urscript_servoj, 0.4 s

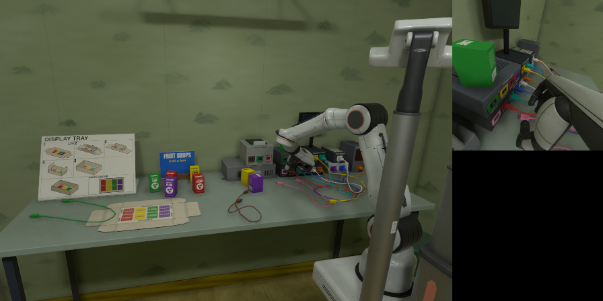R joints -14 19 97 -70 70 115, 715 3 883, 42 0 -91, 6 -100 2, 25, tips 23 34 155, 23 99 156, 9 62 105, -14 57 93, -30 55 84. Torso joints 344. Base. Camera -563 670 1391, 94 -21 -27, -21 -98 1
servoj([-0.2518, 0.3305, 1.7013, -1.2281, 1.2263, 2.0130])
rq_move(209)
set_thumb([0.023, 0.034, 0.155])
set_index([0.023, 0.099, 0.156])
set_middle([0.009, 0.062, 0.105])
set_ring([-0.014, 0.057, 0.093])
set_little([-0.030, 0.055, 0.084])
set_torso([0.344])
set_base([0.000, 0.000, 0.0000])

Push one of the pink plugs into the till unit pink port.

servoj([-0.2774, 0.2477, 1.8601, -1.2627, 1.0829, 2.0699])
rq_move(204)
set_thumb([0.023, 0.032, 0.155])
set_index([0.023, 0.100, 0.156])
set_little([-0.031, 0.056, 0.084])
